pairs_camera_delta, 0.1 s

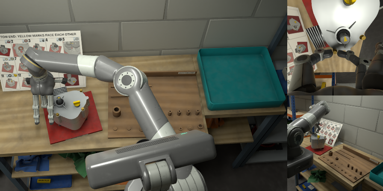R -425 15 1486, -4 54 84, 0 84 -54, 11, tips 0 -19 157, 30 121 160, 0 16 160, -30 122 159. Base. Camera 1441, 4 -54 -84

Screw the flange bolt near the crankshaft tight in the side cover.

position x=+0 y=+0 z=+0 rotation rx=+0.0 ry=+0.2 rz=+0.3 grip=-5 thumb thumb_x=+0 thumb_y=+4 thumb_z=+0 index index_x=+0 index_y=+3 index_z=-3 middle middle_x=+0 middle_y=-3 middle_z=+0 ring ring_x=+0 ring_y=+2 ring_z=-2
